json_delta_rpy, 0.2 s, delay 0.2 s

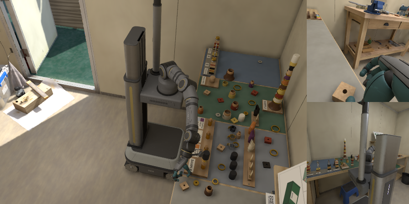R 282 -656 46, 37 -42 -83, -76 -65 0, 29, tips 13 11 91, 13 67 92, 6 37 63. Base. Camera 314 -1410 1318, -17 69 -70, 97 25 1

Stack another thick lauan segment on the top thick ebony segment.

{"arm": {"position": {"x": 7.1, "y": -8.7, "z": -21.3}, "grip": 0.37}}
